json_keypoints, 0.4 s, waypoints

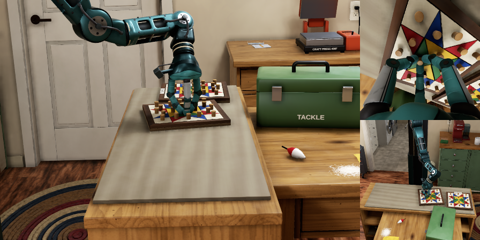R 497 147 943, 0 0 -100, -14 99 0, 9, tips 0 -13 153, 12 7 152, -11 6 152. Base. Camera 524 -1511 1407, -3 96 -29, 100 2 -3
{"arm": {"points": [496.7, 146.9, 1062.5, 498.7, 132.2, 942.6, 494.5, 161.3, 942.5], "thumb": [0.0, -12.9, 152.6], "index": [11.6, 6.7, 152.3], "middle": [-11.1, 6.4, 152.3]}, "base": [0.0, 0.0, 0.000]}

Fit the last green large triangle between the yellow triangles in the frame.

{"arm": {"points": [496.7, 146.8, 1062.6, 498.6, 130.9, 942.6, 494.5, 162.5, 942.6], "thumb": [0.0, -13.9, 152.1], "index": [12.3, 7.0, 152.0], "middle": [-11.7, 6.7, 151.9]}, "base": [0.1, 0.0, 0.000]}
